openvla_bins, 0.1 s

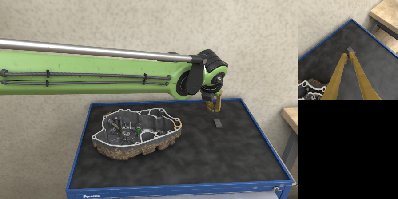R 233 26 894, 28 44 85, 88 24 -41, 6. Camera 630, -2 -84 -55

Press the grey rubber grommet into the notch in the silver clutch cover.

117 126 127 128 140 136 0
